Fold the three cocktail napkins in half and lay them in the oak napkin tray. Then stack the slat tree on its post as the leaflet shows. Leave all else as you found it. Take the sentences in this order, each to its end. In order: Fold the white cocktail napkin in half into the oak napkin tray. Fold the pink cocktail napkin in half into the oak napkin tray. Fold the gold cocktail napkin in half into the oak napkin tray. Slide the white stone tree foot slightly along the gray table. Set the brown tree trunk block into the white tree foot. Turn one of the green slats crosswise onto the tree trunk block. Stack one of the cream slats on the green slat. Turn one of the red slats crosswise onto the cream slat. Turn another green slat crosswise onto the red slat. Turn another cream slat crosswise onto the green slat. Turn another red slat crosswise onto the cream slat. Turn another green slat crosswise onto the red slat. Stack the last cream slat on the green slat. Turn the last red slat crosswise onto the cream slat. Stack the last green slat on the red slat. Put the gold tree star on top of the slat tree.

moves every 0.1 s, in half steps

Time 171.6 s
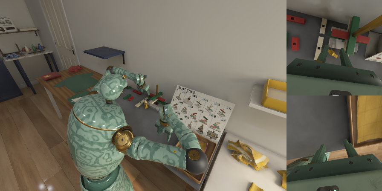C533 R533674390500600500575501434059e549620320 L506660503532587537576500434037e429612521

L417534527502500501500
L430556523
L444572520502498501500
L458574514
L474566507
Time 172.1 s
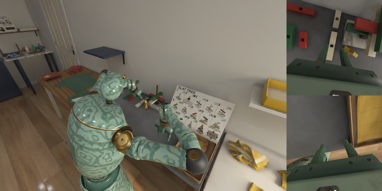C533 R533674390500600500575501434059e549620320 L491676508532587538576500435037e413622527

L486552503500500500500
L493538502
L497524501
L498512499
hold
